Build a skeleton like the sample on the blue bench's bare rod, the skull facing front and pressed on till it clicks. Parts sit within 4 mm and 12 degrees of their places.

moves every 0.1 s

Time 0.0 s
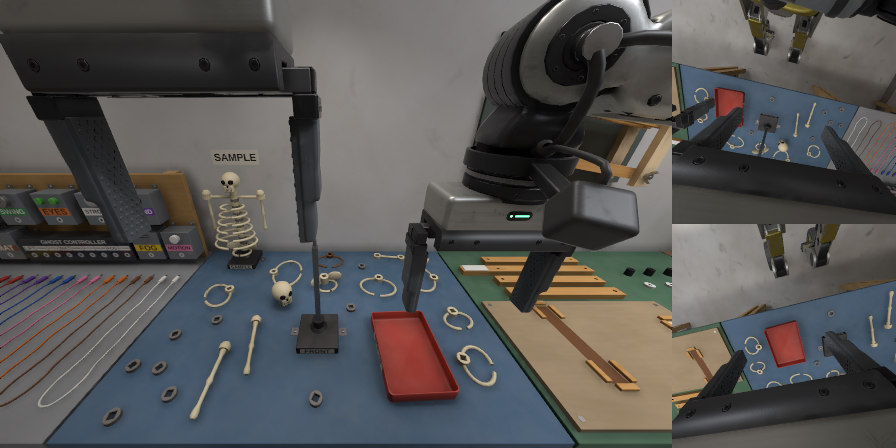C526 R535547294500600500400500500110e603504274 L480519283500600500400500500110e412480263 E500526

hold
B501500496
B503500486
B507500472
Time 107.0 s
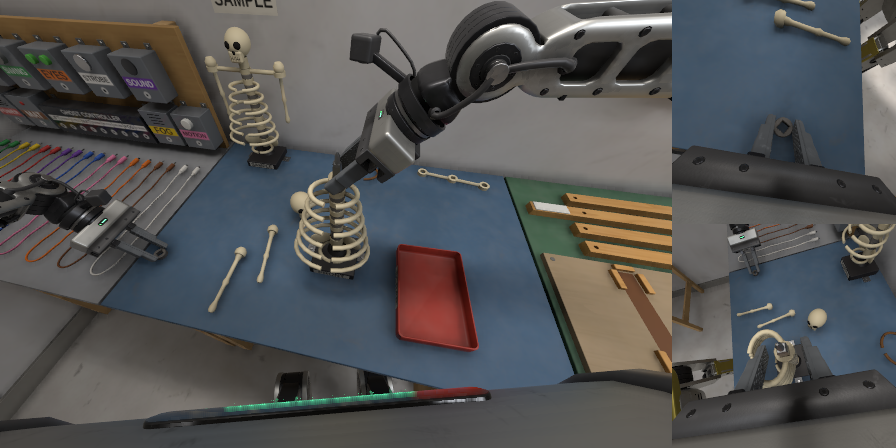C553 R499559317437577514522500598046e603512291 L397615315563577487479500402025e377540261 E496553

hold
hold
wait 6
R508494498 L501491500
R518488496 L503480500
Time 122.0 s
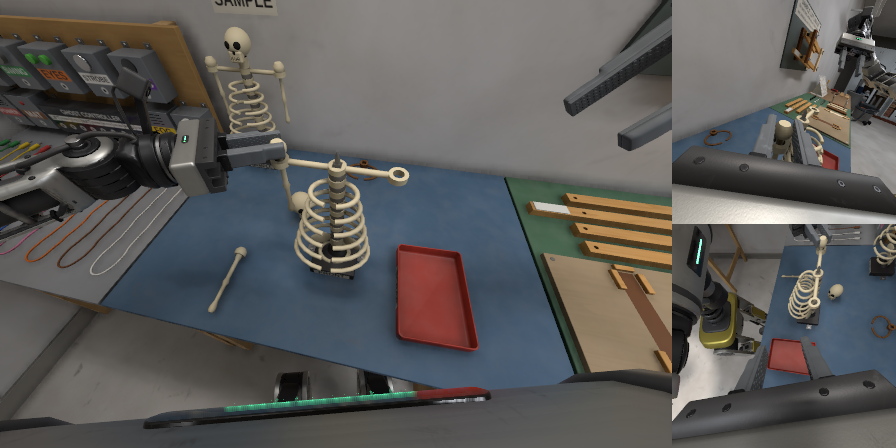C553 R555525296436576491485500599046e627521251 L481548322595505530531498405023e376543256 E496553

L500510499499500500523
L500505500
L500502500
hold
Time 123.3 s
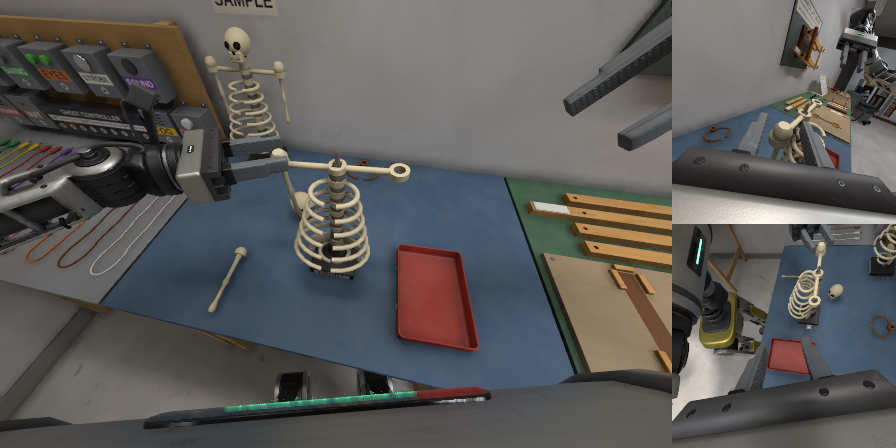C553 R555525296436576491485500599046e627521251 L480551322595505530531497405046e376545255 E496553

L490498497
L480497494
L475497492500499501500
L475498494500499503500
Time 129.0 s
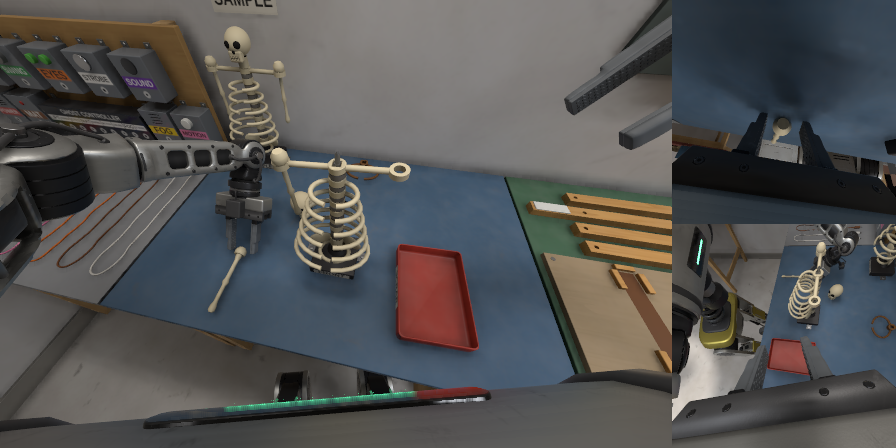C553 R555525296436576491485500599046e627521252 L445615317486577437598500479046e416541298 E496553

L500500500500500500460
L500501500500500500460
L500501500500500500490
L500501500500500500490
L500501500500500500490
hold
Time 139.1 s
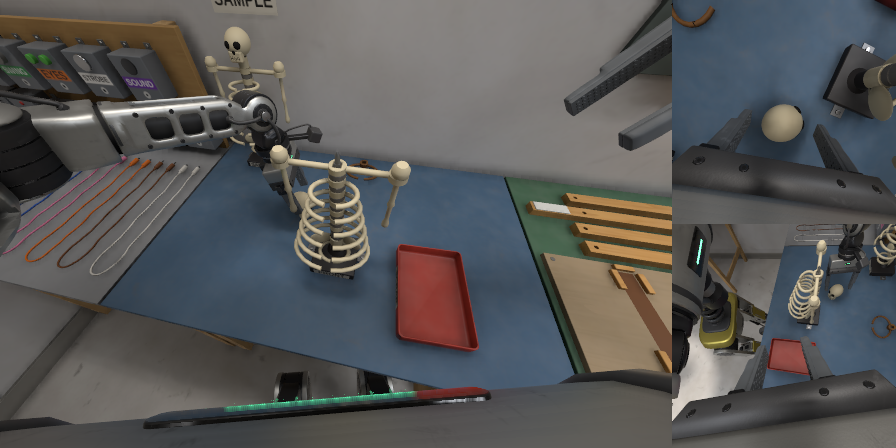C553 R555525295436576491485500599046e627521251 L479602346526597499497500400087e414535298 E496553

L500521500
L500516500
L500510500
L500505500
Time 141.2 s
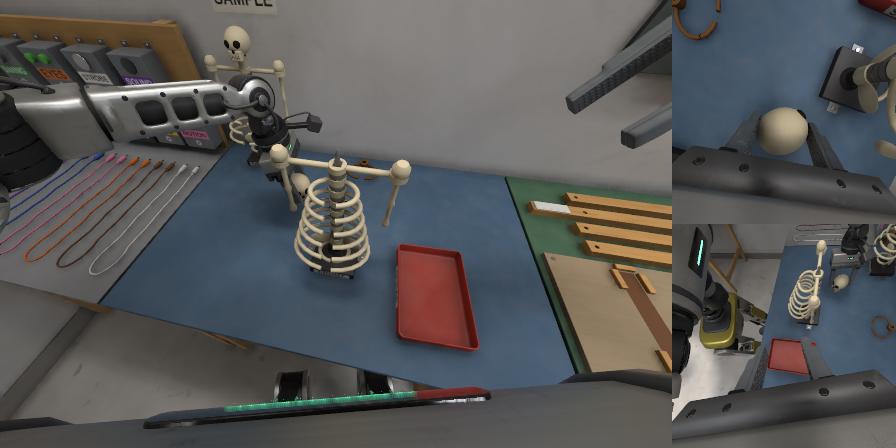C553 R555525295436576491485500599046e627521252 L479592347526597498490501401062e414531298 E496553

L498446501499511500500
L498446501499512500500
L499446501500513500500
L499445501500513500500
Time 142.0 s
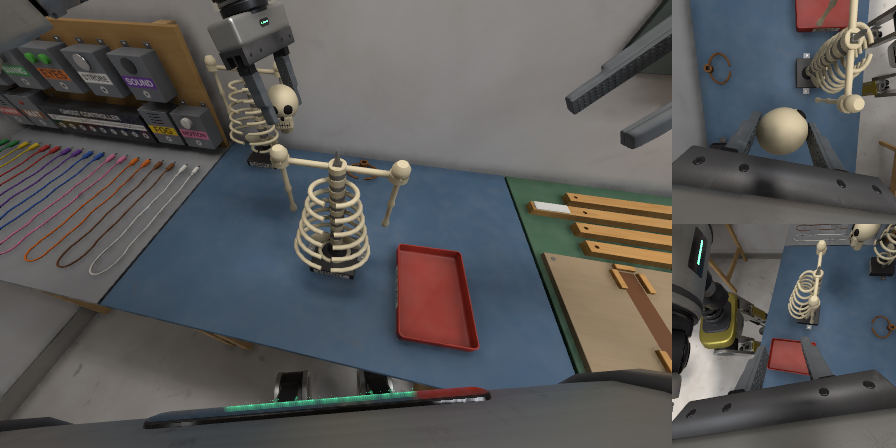C553 R555525295436576491485500599046e627521252 L478549347524596489457500410062e420510298 E496553

L518461477500513501500
L526474466500512501500
L530486460500510500500
L532496457499509500500
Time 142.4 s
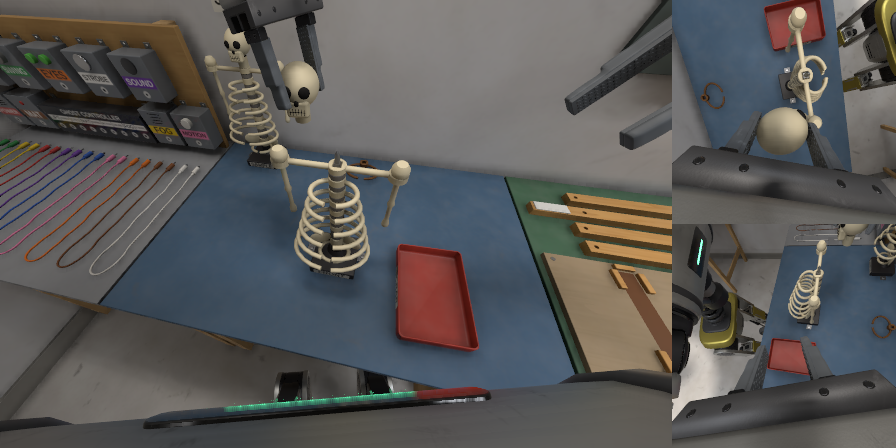C553 R555525295436576491485500599046e627521252 L489537331520597485440500420062e423504297 E496553

L531501459499507499500
L527503465500505499500
L521503473500504500500
L513501482499503500500
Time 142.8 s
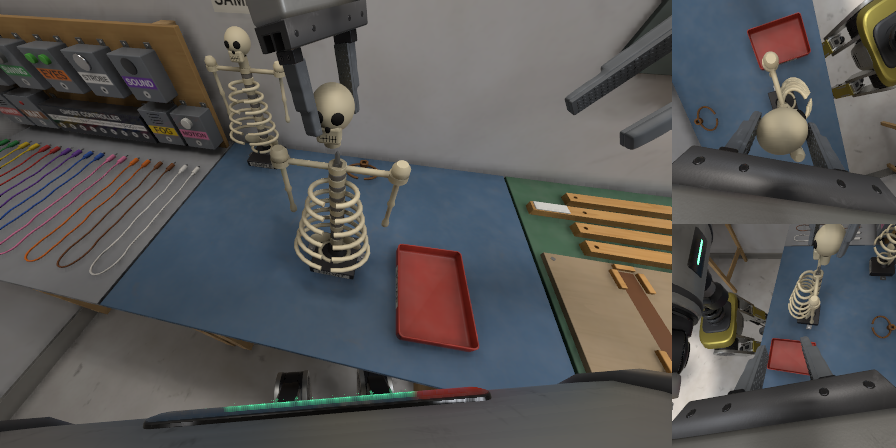C553 R555525295436576491485500599046e627521252 L499537318519597484434500425062e426503298 E496553

L507501491
L503501497
hold
hold
hold
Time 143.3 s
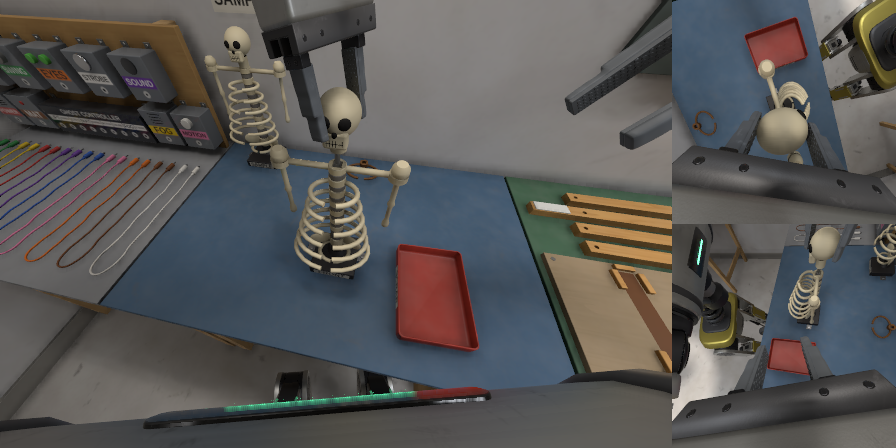C553 R555525295436576491485500599046e627521251 L501538316519597482433500425062e427503298 E496553

L499502499
L499505499500499500500
L499508499
L500509499500499500500
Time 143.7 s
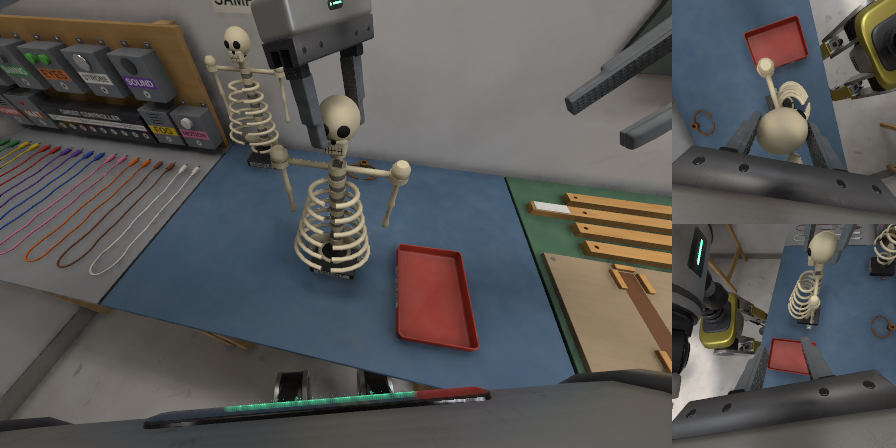C553 R555525295436576491485500599046e627521251 L501540315519597483434500425062e426504298 E496553

L500510500
L500510500e497501500
L500510500
L500510500
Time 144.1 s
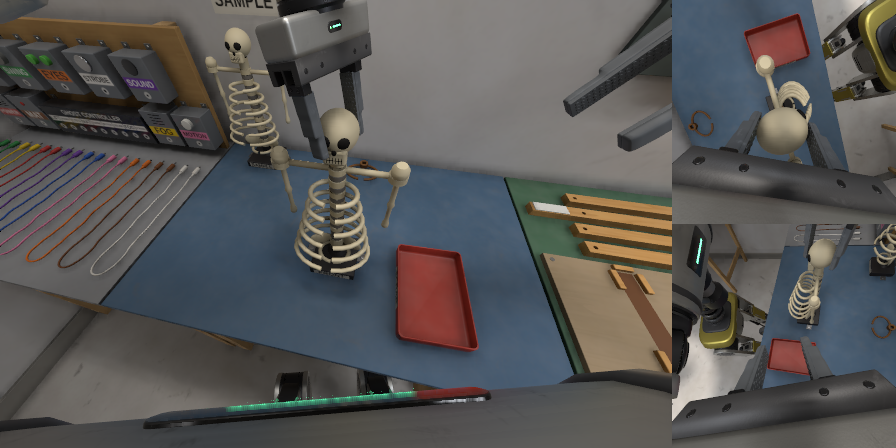C553 R555525295436576491485500599046e628521251 L501544315520596483434500425062e425505298 E496553

L500514500
L500516500
L500516500
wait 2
L500511500
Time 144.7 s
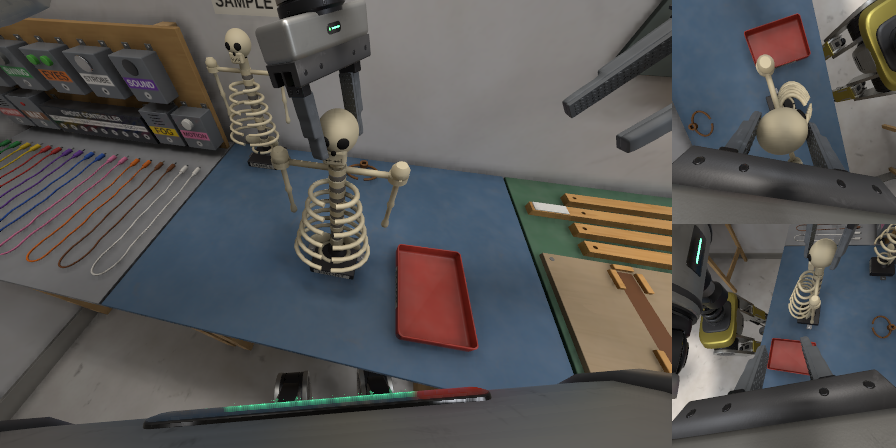C553 R555526295436576491485499599046e628521252 L501544316520596483434501424062e424506299 E496553

L500506500
L500502500
L500499499
L500498499
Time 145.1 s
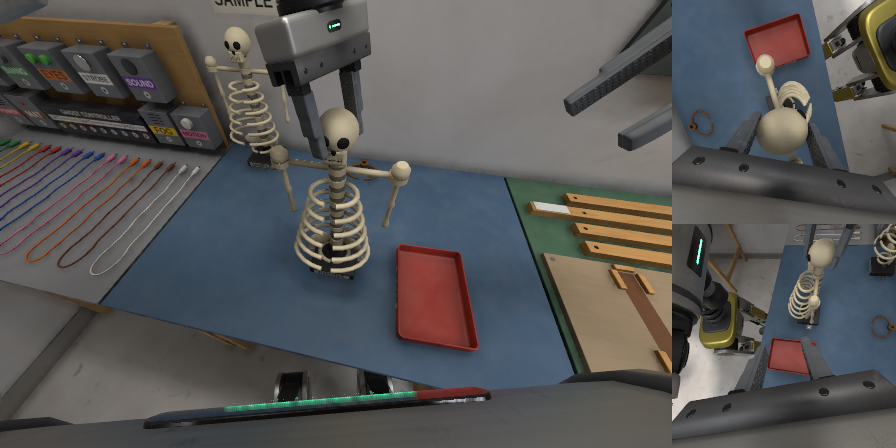C553 R555525295436576491485500599046e627521251 L501543315520596483434500424062e425505298 E496553

hold
hold
L500498500500500500524
hold
hold
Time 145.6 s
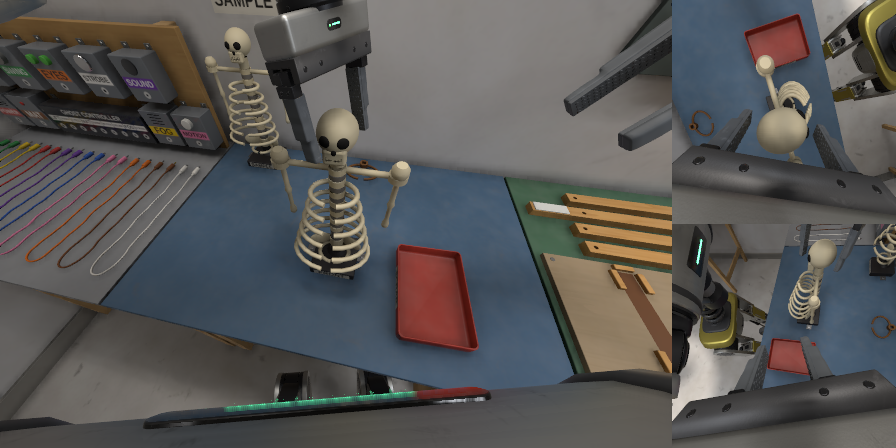C553 R555525295436576491485500599046e627521251 L501543315520596483434501425086e425505298 E496553

hold
L499497501
L498489502
L495478504
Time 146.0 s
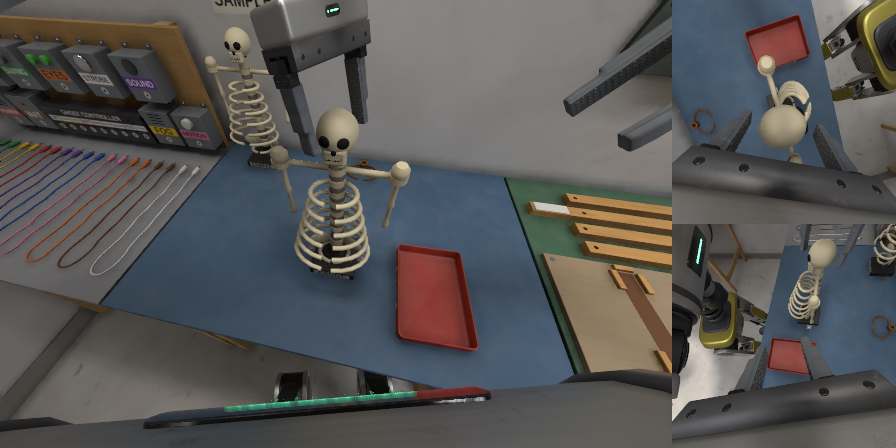C553 R555525295436576491485500599046e627521251 L500540316520597483434500424086e425504298 E496553

L492469505
L485470507
L476480507
L466490509
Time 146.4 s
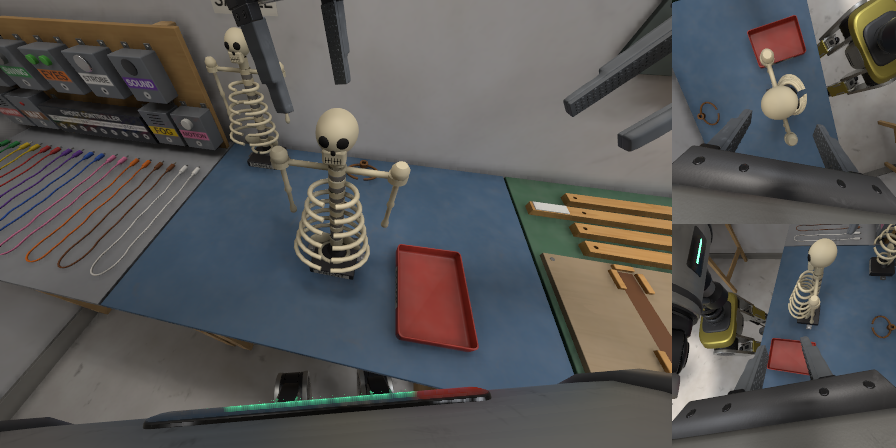C553 R555525295436576491485500599046e627521251 L492529319520596483434500424086e423500296 E496553

L457497510
L453500510e470504489
L453500509e472502487
L460500508500500501500e478497486
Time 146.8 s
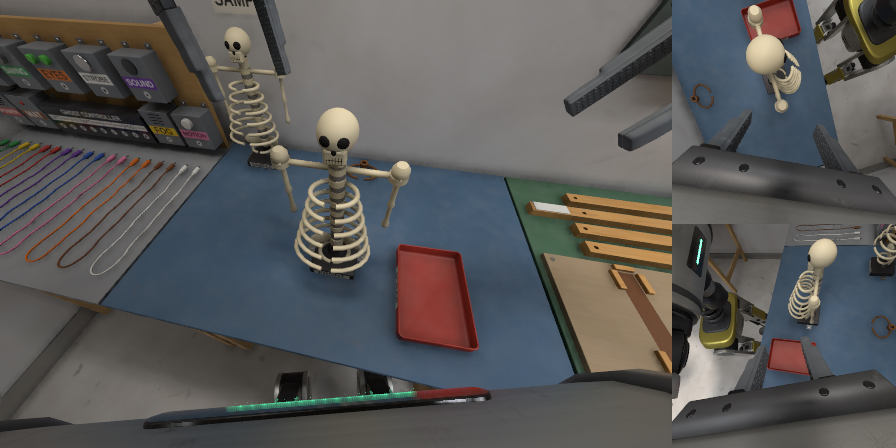C553 R555525295436576491485500599046e628521251 L475528323520596483434500425086e411501291 E496553

L470500507e484496488
L482500504e491497493
L492501501
hold
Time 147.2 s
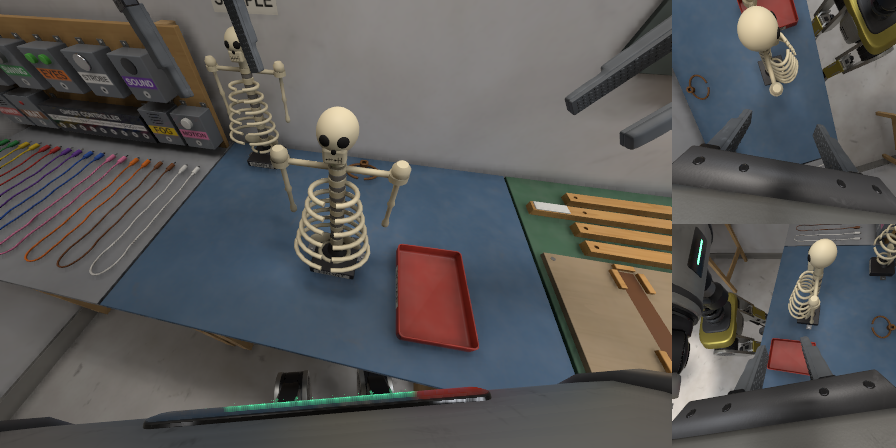C553 R555525295436576491485500599046e627521251 L466528325520597483434500425086e406500288 E496553

hold
hold
hold
hold
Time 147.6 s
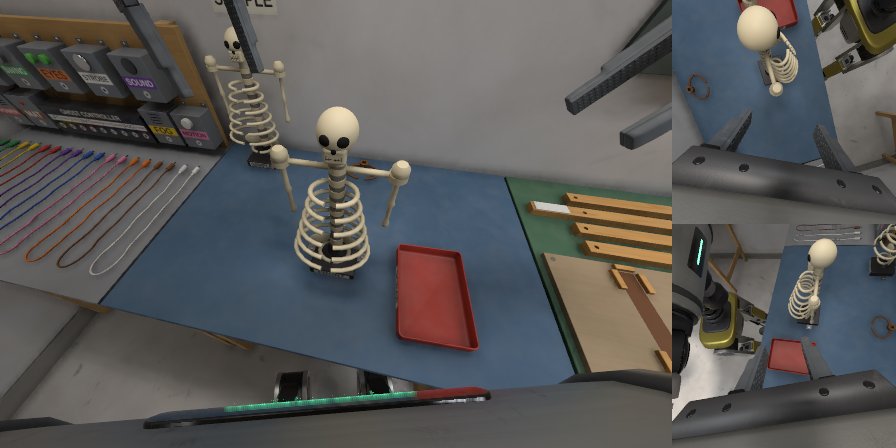C553 R555525295436576491485500599046e627521251 L466528325519597483434500424086e406500288 E496553

hold
hold
hold
hold
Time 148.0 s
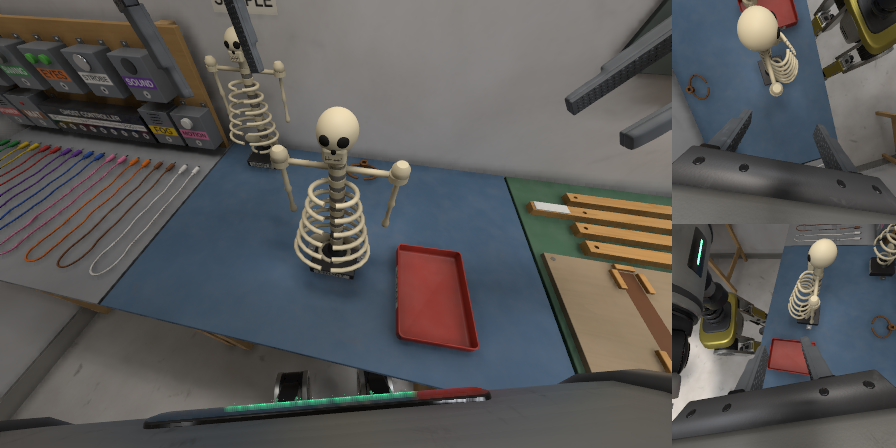C553 R555525295436576491485500599046e627521251 L466528325519597483434500424086e406500288 E496553

done
